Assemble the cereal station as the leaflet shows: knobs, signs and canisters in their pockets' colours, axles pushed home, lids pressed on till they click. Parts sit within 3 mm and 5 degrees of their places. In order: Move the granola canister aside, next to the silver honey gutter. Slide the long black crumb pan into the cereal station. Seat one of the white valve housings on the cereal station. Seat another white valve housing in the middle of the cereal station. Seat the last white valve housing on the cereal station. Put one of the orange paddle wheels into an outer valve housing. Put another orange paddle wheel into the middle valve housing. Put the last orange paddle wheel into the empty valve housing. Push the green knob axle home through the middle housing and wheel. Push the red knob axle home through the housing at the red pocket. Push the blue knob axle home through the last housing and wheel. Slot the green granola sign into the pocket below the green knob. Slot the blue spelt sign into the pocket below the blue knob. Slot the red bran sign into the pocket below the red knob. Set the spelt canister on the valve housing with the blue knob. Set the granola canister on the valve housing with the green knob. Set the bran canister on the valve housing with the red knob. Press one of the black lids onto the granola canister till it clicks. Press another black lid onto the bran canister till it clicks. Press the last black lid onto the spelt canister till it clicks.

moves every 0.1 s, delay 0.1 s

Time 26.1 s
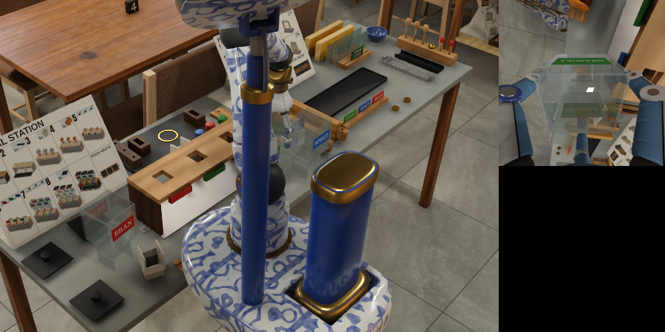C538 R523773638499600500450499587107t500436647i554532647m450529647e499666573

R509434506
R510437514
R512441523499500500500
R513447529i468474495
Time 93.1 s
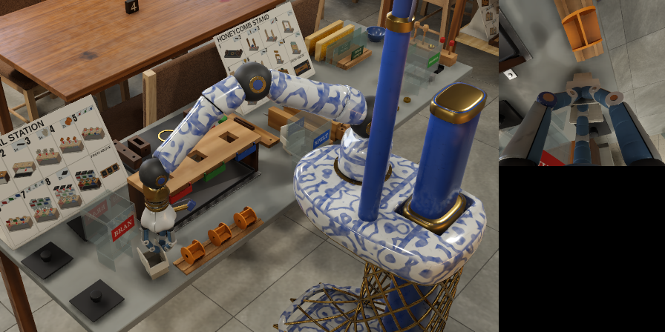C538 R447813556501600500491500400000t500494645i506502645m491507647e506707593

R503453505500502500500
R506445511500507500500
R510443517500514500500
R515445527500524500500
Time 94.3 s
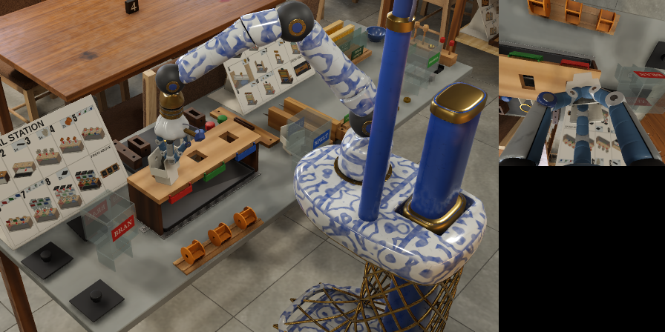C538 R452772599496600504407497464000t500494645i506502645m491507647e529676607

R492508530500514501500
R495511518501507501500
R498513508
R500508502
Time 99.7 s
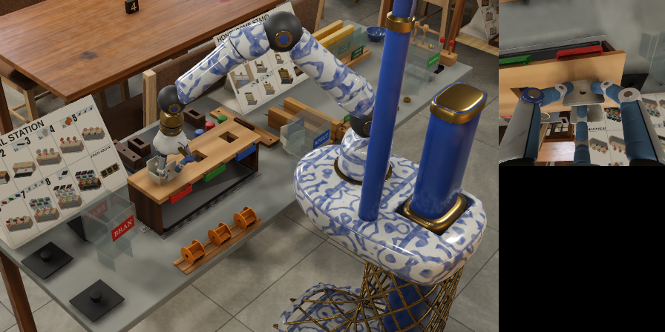C538 R448788606490599512402492483031t500477647i521512646m480512647e523681605

R501477507500496500500
R502483515500491500500
R503491528500484499500
R504496540501477498500
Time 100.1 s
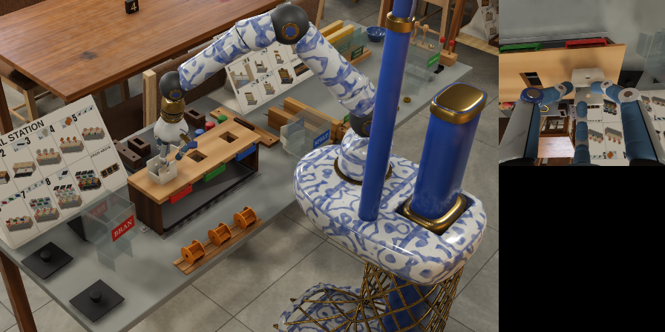C538 R449781612488599511405492470032t500476647i521512646m480512647e527678610

R505499550502469497500
R506501554503463497500
R506503554503460496500
R506504552503460495500
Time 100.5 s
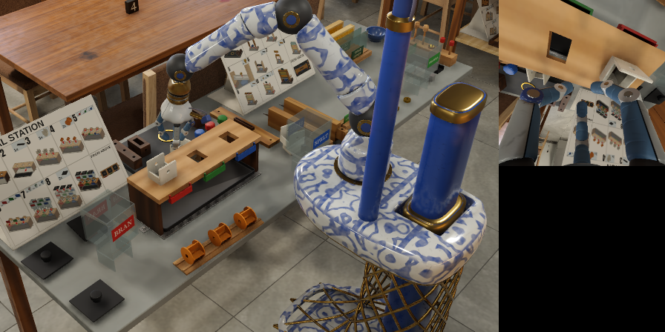C538 R451781634488599508431497427032t500476647i521512646m480512647e530679624

R505506550502460495500
R506508549502460494500
R506511549502461494500
R506515549501461493500
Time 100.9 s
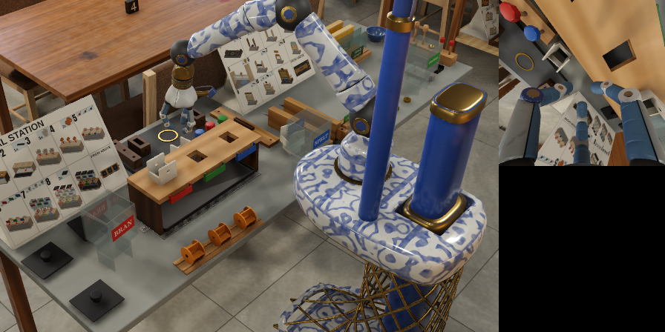C538 R453784655492600504483503401032t500476647i521512646m480512647e530686640

R507521548500462493500
R507527546500464494500
R507530538499470495500
R506531528499477497500
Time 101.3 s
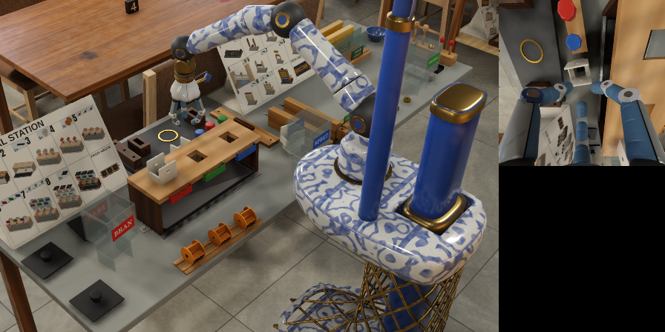C538 R455795674500600500534500406032t500476647i521512646m480512647e528700653

R503527514500488499500
R501521505501496500500
R500512500501499500500
hold
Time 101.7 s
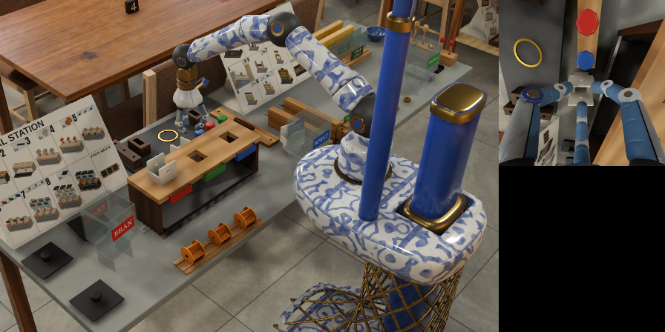C538 R456804678501600500545500411032t500476647i521512646m480512647e526706656

hold
hold
hold
R499508499500501500500
R498517498500502500500
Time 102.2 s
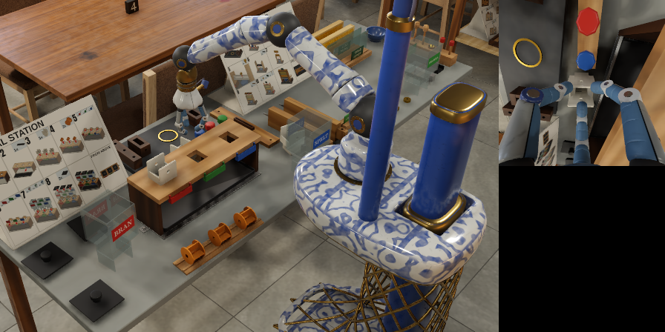C538 R456804678501600500545500411032t500476647i521512646m480512647e526707656

R498523498
R498524499500501500500
R499521499
R499516500
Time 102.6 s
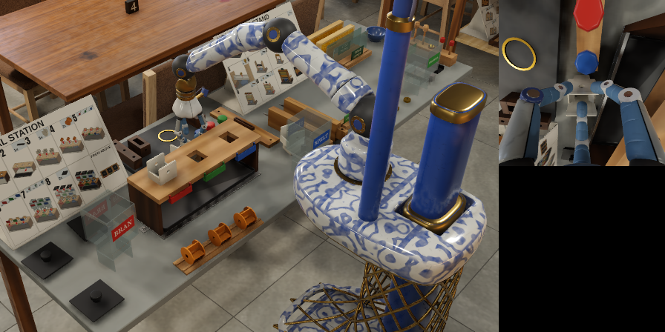C538 R455814677501600500543500410032t500476647i521512646m480512647e523713657

R500509500
hold
hold
hold
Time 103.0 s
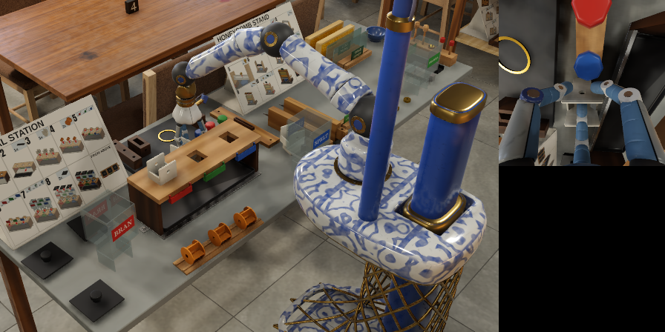C538 R455817677501600500543500410032t500476647i521512646m480512647e523714657

Rt500505500i496498500m504497500
hold
Rt500505500m504497500
Rt500505500i496498500m505498500
Rt500505500i496498500m504498500
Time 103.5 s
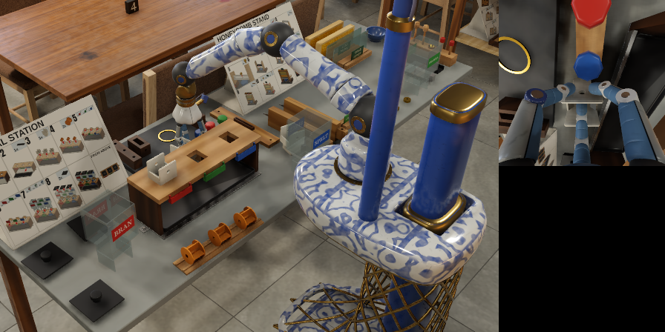C538 R455817677501600500543500410023t500481647i517510646m483509647e523714657

Rt500505500i496498500m505498500
Rt500505500i496497500m505497500
Rt500505500i496497500m505497500
Rt500505500i496497500m505497500
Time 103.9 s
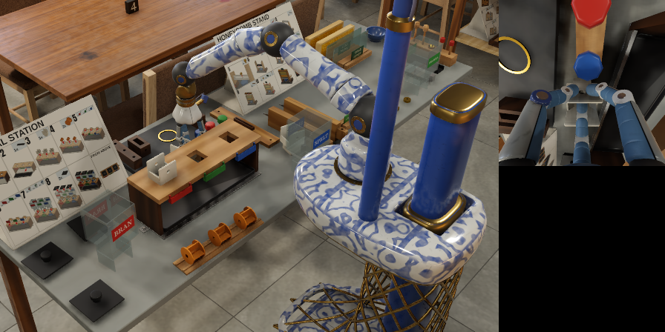C538 R455817677501600500543500410011t500487647i513507647m488507647e523714657

Rt500500499i496498500m500500499
Rt500499500i495498500
Ri495498500
Ri495497499
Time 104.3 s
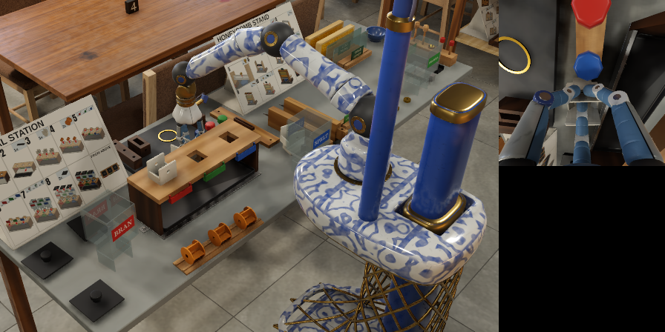C538 R455817677501600500543500410008t500488647i509505647m488507647e523714657

Rt500504498i494497497m505497497
Rt500513493i484492489m517490490
Rt500520488i476487480m526485482
Rt500520487i474486478m528484479
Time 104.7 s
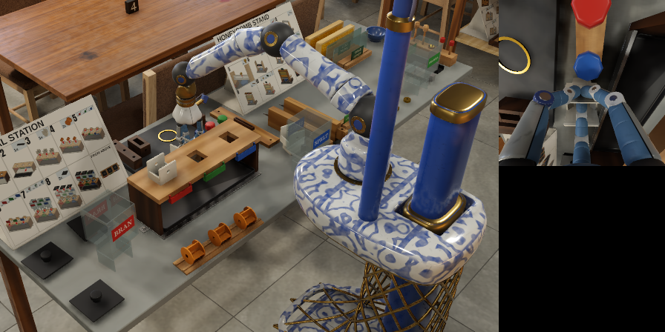C538 R455817677501600500543500410002t500491645i506502646m489505646e523714657

Rm527485479
hold
hold
R500488500500501500500
